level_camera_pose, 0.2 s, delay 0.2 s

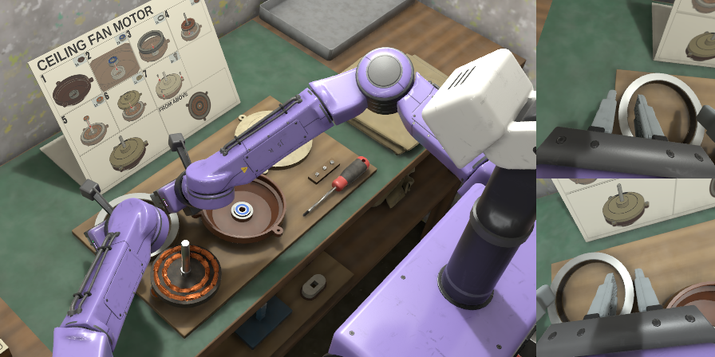R -120 1036 843, -44 76 48, 74 0 67, 30. L -227 1037 746, -43 77 48, 74 0 67, 30. Base. Camera 1924, 6 75 65, 100 -8 0
R470759461456576548574500567030 L443759436457577548574500567030 B500500500

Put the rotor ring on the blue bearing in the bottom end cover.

R470765461457576548574500567030 L443765436457577547574500568030
